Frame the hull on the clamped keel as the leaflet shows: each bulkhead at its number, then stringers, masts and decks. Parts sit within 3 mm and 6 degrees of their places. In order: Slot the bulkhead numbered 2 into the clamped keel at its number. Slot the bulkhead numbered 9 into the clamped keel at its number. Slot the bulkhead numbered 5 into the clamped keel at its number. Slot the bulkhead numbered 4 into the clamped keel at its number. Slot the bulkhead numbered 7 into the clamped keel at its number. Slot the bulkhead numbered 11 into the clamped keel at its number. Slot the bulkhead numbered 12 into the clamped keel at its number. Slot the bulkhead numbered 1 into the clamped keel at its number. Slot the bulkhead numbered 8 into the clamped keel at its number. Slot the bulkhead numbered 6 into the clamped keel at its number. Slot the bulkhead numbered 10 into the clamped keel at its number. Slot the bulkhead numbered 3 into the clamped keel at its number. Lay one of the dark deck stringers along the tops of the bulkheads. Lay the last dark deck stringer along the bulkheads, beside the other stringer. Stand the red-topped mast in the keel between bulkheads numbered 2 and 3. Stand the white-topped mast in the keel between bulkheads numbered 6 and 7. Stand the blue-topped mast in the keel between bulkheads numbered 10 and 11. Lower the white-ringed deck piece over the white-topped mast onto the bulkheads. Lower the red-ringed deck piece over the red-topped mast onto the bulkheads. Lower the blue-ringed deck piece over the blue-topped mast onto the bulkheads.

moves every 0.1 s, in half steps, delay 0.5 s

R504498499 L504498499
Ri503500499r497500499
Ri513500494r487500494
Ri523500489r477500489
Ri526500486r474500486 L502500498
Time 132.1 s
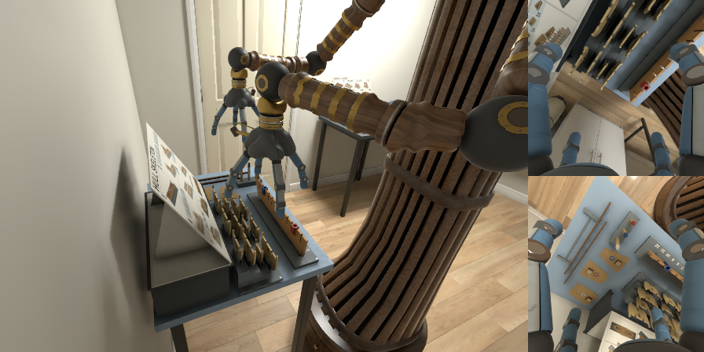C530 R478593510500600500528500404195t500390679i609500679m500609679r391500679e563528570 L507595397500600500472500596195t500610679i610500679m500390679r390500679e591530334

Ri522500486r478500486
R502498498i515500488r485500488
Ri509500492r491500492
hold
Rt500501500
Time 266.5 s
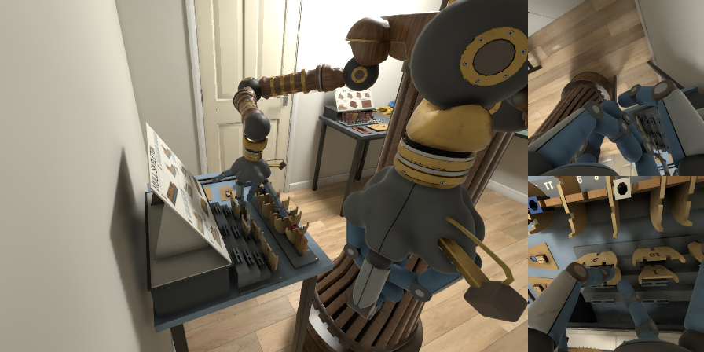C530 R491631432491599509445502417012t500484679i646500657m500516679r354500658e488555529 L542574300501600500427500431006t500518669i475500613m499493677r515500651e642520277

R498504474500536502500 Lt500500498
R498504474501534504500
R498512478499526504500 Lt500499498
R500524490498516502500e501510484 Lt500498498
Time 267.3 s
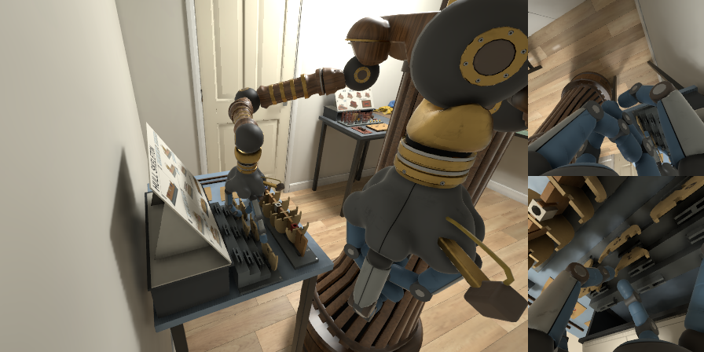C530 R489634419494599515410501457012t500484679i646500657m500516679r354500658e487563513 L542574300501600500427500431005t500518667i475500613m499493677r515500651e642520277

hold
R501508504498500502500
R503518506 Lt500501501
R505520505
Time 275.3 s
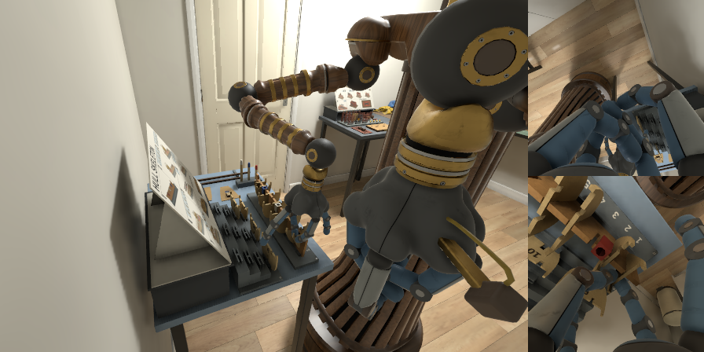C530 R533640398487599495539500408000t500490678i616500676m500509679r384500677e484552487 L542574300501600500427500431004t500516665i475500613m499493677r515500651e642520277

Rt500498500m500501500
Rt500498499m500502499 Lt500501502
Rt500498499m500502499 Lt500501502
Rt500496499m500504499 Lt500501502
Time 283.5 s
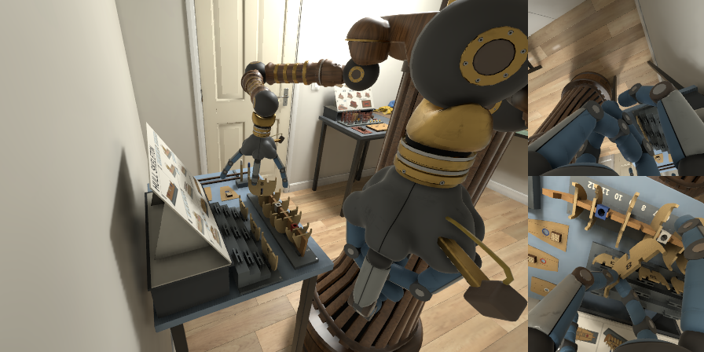C530 R499619449490599500504500400000t500491678i615500677m500510678r383500677e495539553 L542574300501600500427500431006t500518670i475500613m499493677r515500651e642520277

R513516502500488498500 Lt500499498
R509512503500496498500 Lt500498498
hold
hold
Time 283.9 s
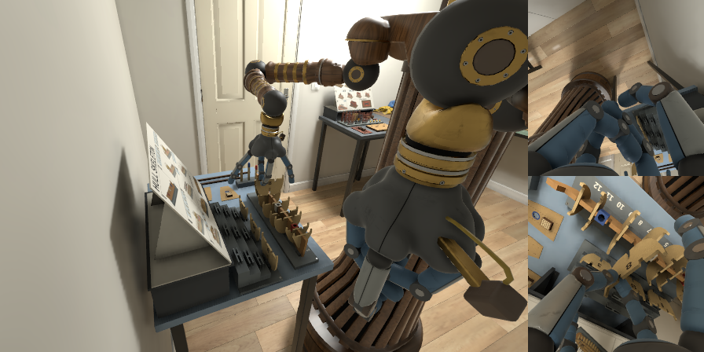C530 R506619449490600497531500405000t500491678i615500677m500510678r383500677e495538553 L542574300501600500427500431006t500518669i475500613m499493677r515500651e642520277

R500498502
R500500502
R500508502
R499518504
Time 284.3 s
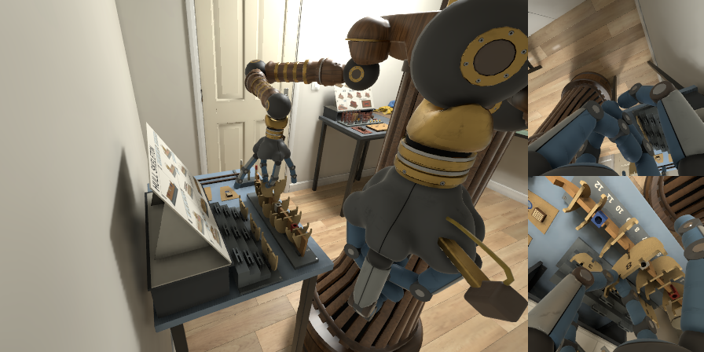C530 R509621449491600496540500408000t500491678i616500677m500510678r383500677e495539553 L542574300501600500427500431004t500516666i475500613m499493677r515500651e642520277

R498524502 Lt500501501
R500528502
R502530502 Lt500501501
R502528502
R502516502 Lt500501501
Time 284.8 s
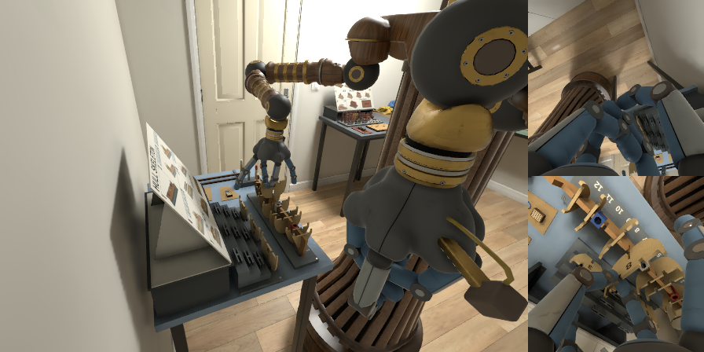C530 R508623449491600496539500408000t500491678i615500677m500510678r383500677e495540553 L542574300501600500427500431003t500516665i475500613m499493677r515500651e642520277

Lt500501502
hold
Lt500501502
R503500504 Lt500501502
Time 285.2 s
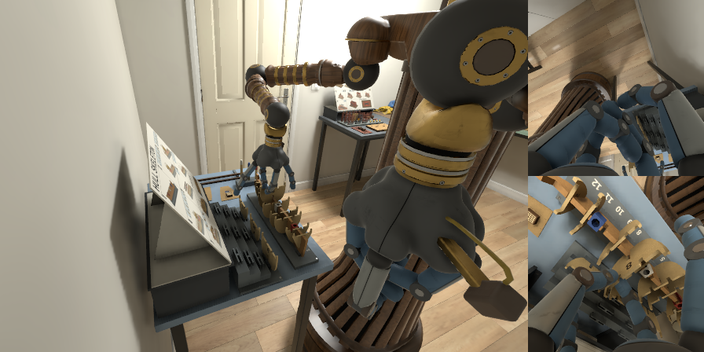C530 R508630449492600496539500408000t500491678i615500677m500510678r383500677e496544553 L542574300501600500427500431004t500517666i475500613m499493677r515500651e642520277

R503504504 Lt500501502
R500508502500500498500 Lt500500501
R500510502 Lt500499498
R503510504 Lt500500499
R503510504 Lt500500499
R502510502 Lt500500498
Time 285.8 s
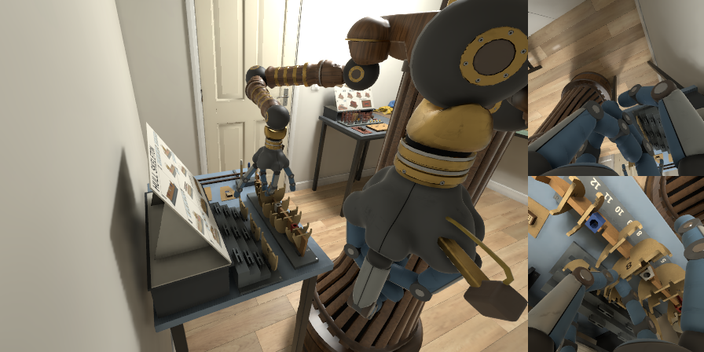C530 R508631449491600496539500408000t500491678i615500677m500510678r383500677e496545553 L542574300501600500427500431006t500518670i475500613m499493677r515500651e642520277

R502510502
R500510502 Lt500499498
R500510502 Lt500498498
R502510502 Lt500498498
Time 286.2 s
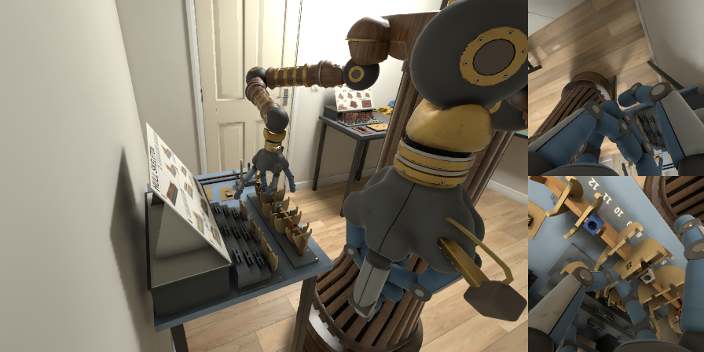C530 R508633449492600496539500408000t500491678i615500677m500510678r383500677e496546553 L542574300501600500427500431006t500518669i475500613m499493677r515500651e642520277

R502510502
R500510502
R500510502
R502510502
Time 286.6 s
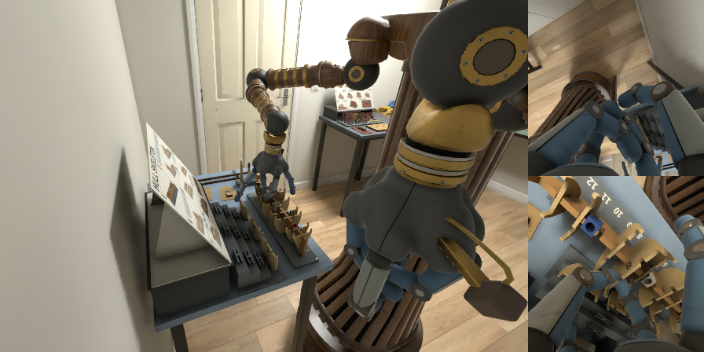C530 R508636449492600496539500408000t500491678i615500677m500510678r383500677e496548553 L542574300501600500427500431005t500517667i475500613m499493677r515500651e642520277

R502510502 Lt500501501
R502510502
hold
R500500502 Lt500500501
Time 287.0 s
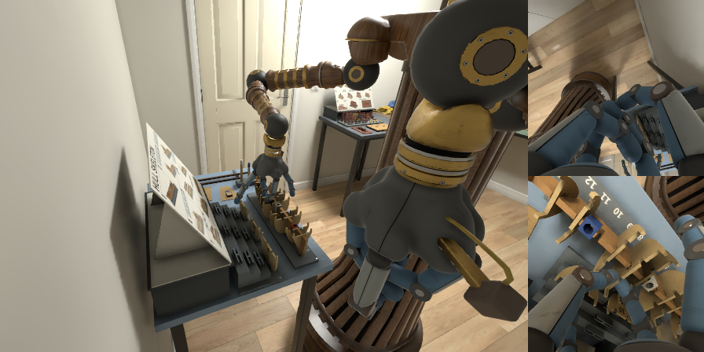C530 R508638449492600496539500408000t500491678i615500677m500510678r383500677e497549553 L542574300501600500427500431003t500516665i475500613m499493677r515500651e642520277

Lt500500501
hold
Rt500509495m500486491r501500500 Lt500501501
Rt500502499m500497498r501500500 Lt500501502
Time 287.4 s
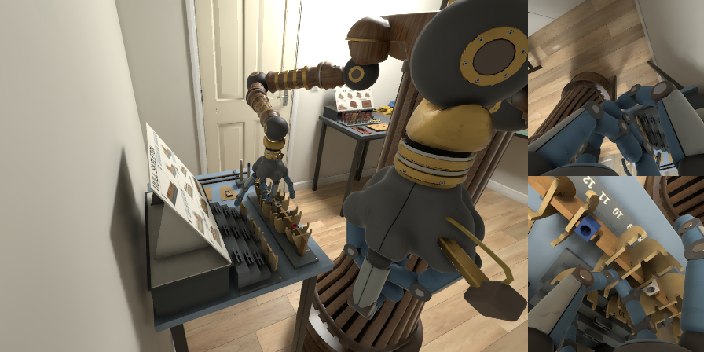C530 R508640449492600496539500408000t500491678i615500677m500510678r383500677e497551553 L542574300501600500427500431004t500516666i475500613m499493677r515500651e642520277

Rt500499500m500501500r499500500
Rt500499500m500501500r499500500 Lt500501502
Rt500498500m500502500
Rt500498499m500503500 Lt500499498
Rt500498499 Lt500500498
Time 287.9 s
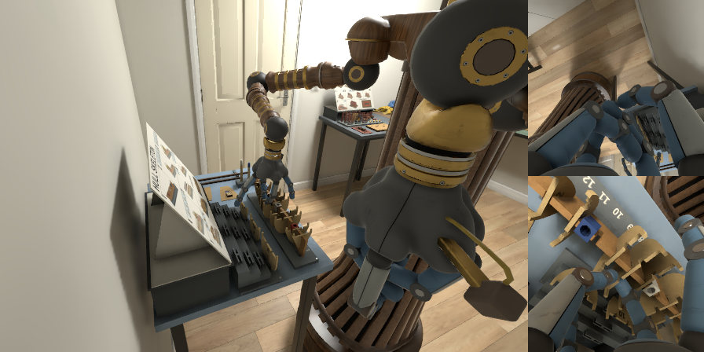C530 R508640449492600496539500408000t500491678i615500677m500510678r384500677e497551553 L542574300501600500427500431005t500517667i475500613m499493677r515500651e642520277

Rt500498499m500504500
Rt500499500m500505501 Lt500499498
hold
R502494502500502500500m500506502 Lt500498498
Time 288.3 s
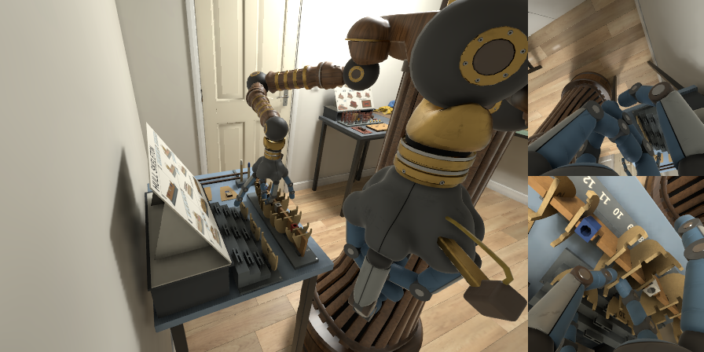C530 R508640449492600496539500408003t500488678i615500677m500511678r383500677e497551553 L542574300501600500427500431006t500518669i475500613m499493677r515500651e642520277

R502476500500504500500m500506503
R501464496500508500500e490480490
R502468487500520500500t500499500i511500494m500500501r489500494
R501480480500530502500t500499501i520500489r483500490
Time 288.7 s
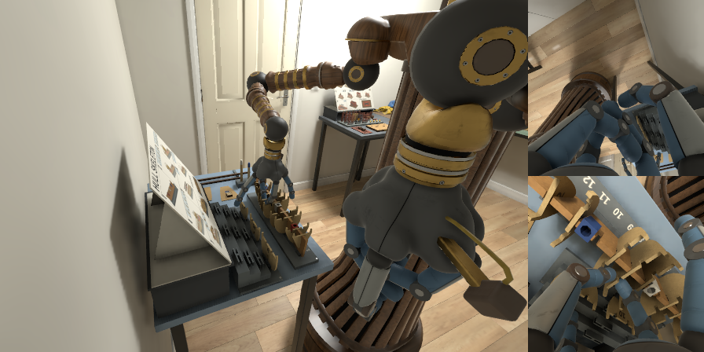C530 R508640449492600496539500408005t500487677i615500677m500512676r383500677e497551553 L542574300501600500427500431005t500517667i475500613m499493677r515500651e642520277

R502488475502536502500t500498501i520500488r479500487
R502492475502536502500i515500490r484500489 Lt500501500
R502494475500536502500i511500492r488500490 Lt500501501
R502494475500536502500i508500494r492500493
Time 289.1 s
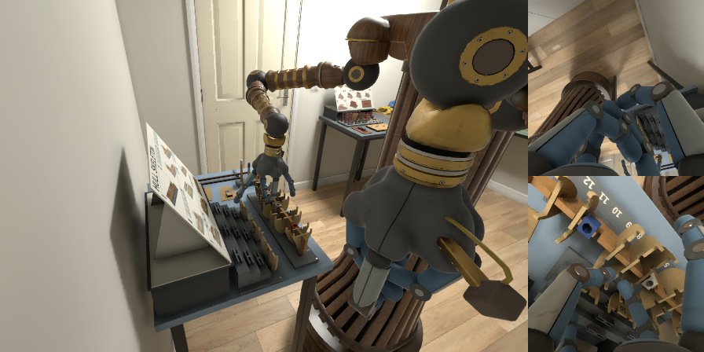C530 R508635448492600496534499406011t500486678i616500677m500517679r383500677e495548551 L542574300501600500427500431003t500516665i475500613m499493677r515500651e642520277

R502494473500536502500i506500495
R500494474500536502500i504500497 Lt500500501
R502494473500536502500
R503494471501536504500e490516451 Lt500501501
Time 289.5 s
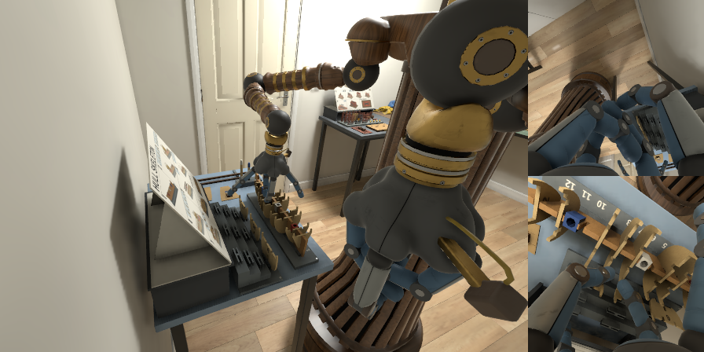C530 R508632443491600500508501400012t500484679i637500664m500516679r361500664e493553543 L542574300501600500427500431004t500516665i475500613m499493677r515500651e642520277

R501496467501536504500e489512449 Lt500501502
R502496463500536502500e491518449
R502498463500536502500e491516447 Lt500501502
R501498461500534502500e484486442 Lt500501502
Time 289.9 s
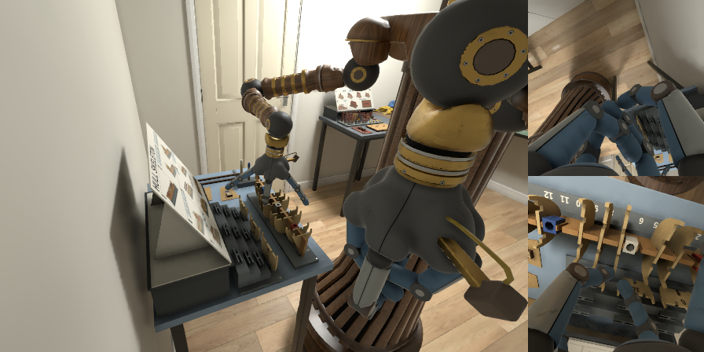C530 R508631437490599503480501402012t500484679i646500658m500516678r355500658e491558535 L542574300501600500427500431004t500516666i475500613m499493677r515500651e642520277

R501498457500534502500e481474438 Lt500500501
R500498453500536502500e489492437 Lt500499498
R501502449500536502500e496514440 Lt500500499
R501504447500536502500e499518437 Lt500501499
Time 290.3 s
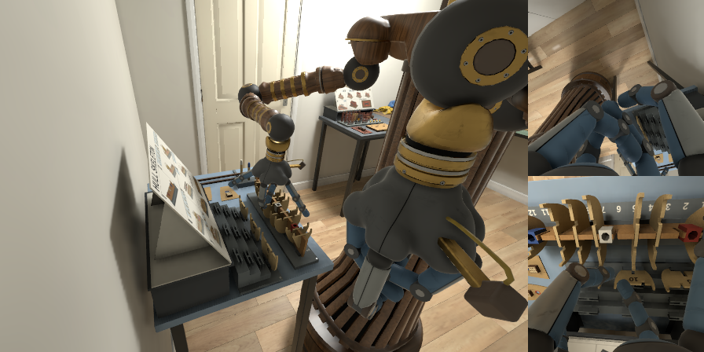C530 R508631429490599507453501412012t500484679i646500658m500516678r355500658e488561523 L542574300501600500427500431005t500517669i475500613m499493677r515500651e642520277

R502506443498536502500e496498432 Lt500500498
R501510437498534502500e493480426
R500516431500532502500e499490423 Lt500498498
R501522437500530502500e508512430 Lt500498498
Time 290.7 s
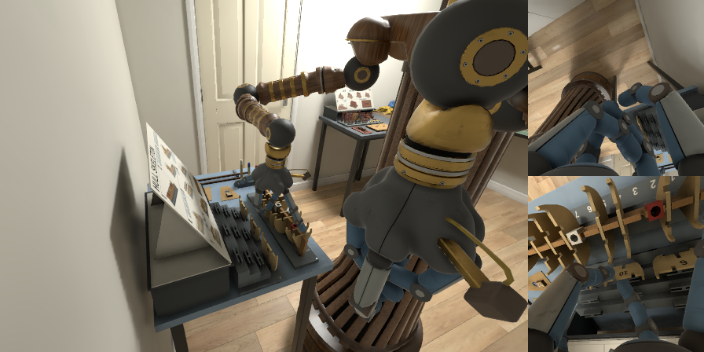C530 R508630419491599511431501428012t500484679i646500658m500516678r355500658e486559510 L542574300501600500427500431005t500517669i475500613m499493677r515500651e642520277

R501528459498518502500e509518458
R501530484496508501500
R500516498
R501504504498500500500
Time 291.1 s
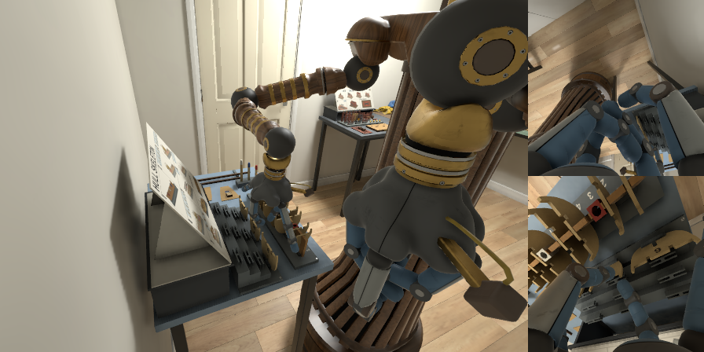C530 R508633405493599514414501450012t500484679i646500658m500516678r355500658e485558493 L542574300501600500427500431005t500517667i475500613m499493677r515500651e642520277

hold
hold
R502508502 Lt500501501
R502518502500498500500
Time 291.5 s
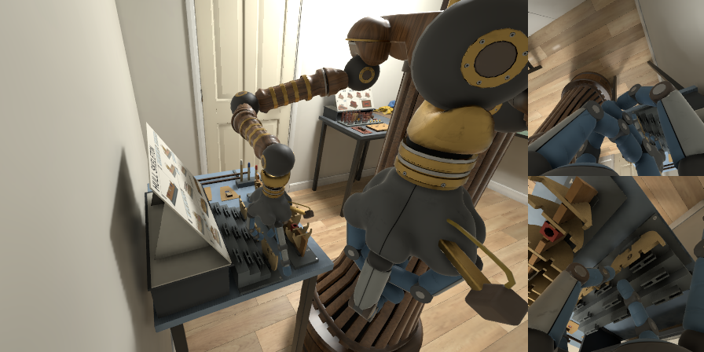C530 R508639397494599515408500461012t500484679i646500658m500516678r355500658e486562488 L542574300501600500427501431003t500515665i475500613m499493677r515500651e642520277

R502520502 Lt500501501
R500516502 Lt500501501
R500510502 Lt500501501
R503502504500500502500 Lt500501502
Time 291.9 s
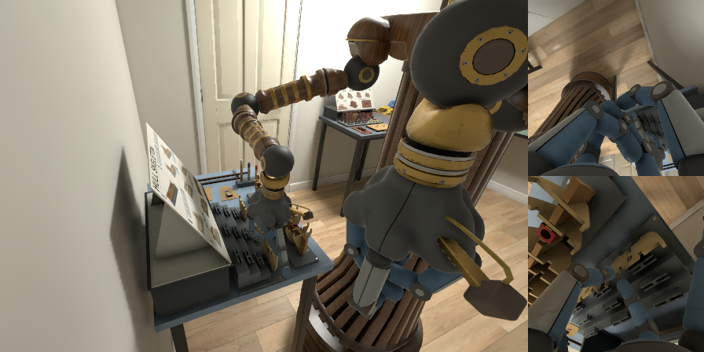C530 R508639397494599514408500461012t500484679i646500658m500516678r355500658e487562488 L542574300501600500427500431003t500515665i475500613m499493677r515500651e642520277

hold
Lt500501502
R500500502t500502500m500498500 Lt500501502
Rt500505500m500496500 Lt500501502
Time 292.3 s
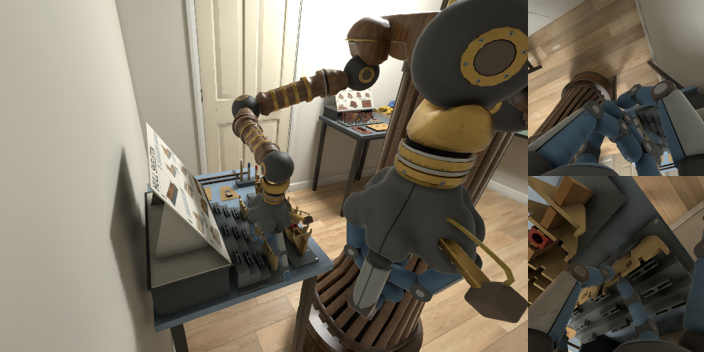C530 R508643397494599514408500460012t500484679i646500658m500516678r355500658e487564487 L542574300501600500427500431005t500517666i475500613m499493677r515500651e642520277

Lt500500501
Rt500505500m500495500 Lt500499498
Rt500505500m500495500 Lt500500498
Rt500502500m500499500
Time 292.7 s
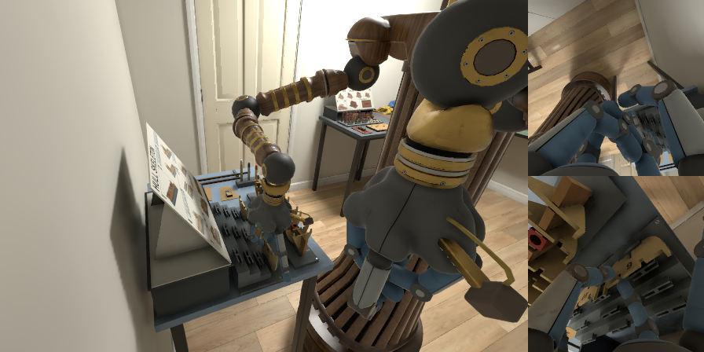C530 R508643397493599515408500460012t500484679i646500658m500516678r355500658e487564487 L542574300501600500427500431006t500518669i475500613m499493677r515500651e642520277

Rt500505496i499500501m500491494r502500502 Lt500499498
Rt500510492i495500504m500483488r507500506
R500496502t500514490i491500507m500478484 Lt500498498
R501478504500498500500i492500507m500480486r508500506 Lt500499498
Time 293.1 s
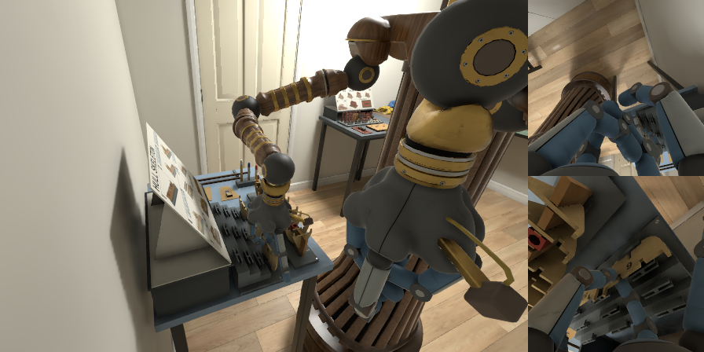C530 R508644397493599515408500460003t500490679i646500658m500512679r355500658e487564487 L542574300501600500427500431006t500518669i475500613m499493677r515500651e642520277

R501458508500494500500i492500506m500481488r508500506 Lt500499498
R504442522500484500500i492500506m500481488r508500506e488464512
R508434533500474500500i492500506r508500505e484454525
R509434541500466498500t500513492i492500505r508500505e485454533
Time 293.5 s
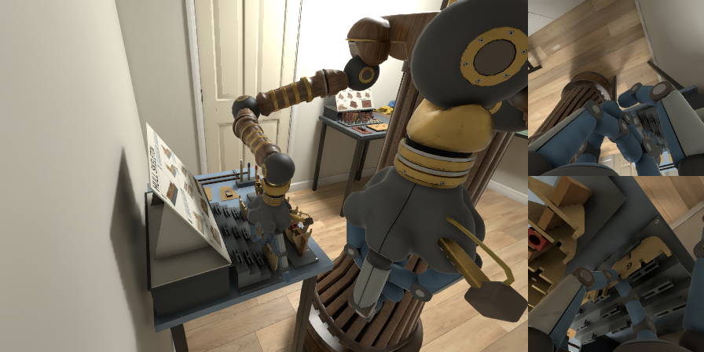C530 R508644397493599515408500460000t500491678i643500661m500510678r358500661e487564487 L542574300501600500427500431005t500517667i475500613m499493677r515500651e642520277

R509438543502464498500r508500505
R505446544502464500500i498500501r508500505 Lt500500501
R507454543502464500500i496500502r508500504
R509464543502464500500i495500503r505500502
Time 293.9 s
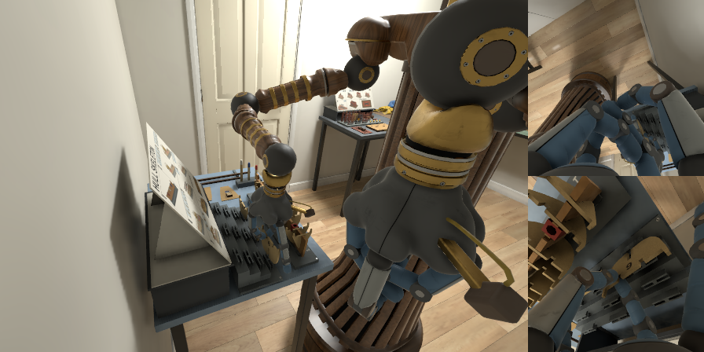C530 R509634399492599514412499452000t500491678i633500668m500510678r367500668e485557491 L542574300501600500427501431004t500516665i475500613m499493677r515500651e642520277

R507472543500464500500 Lt500501501
R507478543500464498500i496500502r504500501e498474545 Lt500501501
R507484543502464498500 Lt500501502
R507492543502464500500
